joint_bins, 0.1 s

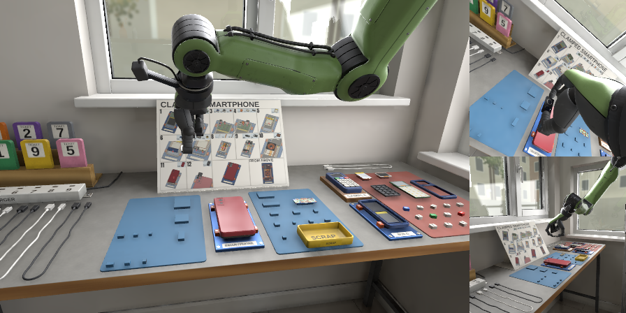R joints -2 37 106 -103 90, 389 -447 205, 0 0 -100, 3 -100 0, 21, tips 17 22 107, 17 70 108, 6 45 63, -10 42 56. Torso joints 864. Base. Camera 383 94 375, -16 -93 -32, -99 17 2

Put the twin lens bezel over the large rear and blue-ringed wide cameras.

124 128 123 136 130 14 128 128 128 128 128 128 128 128 128 128 128 128 128 128 128 128
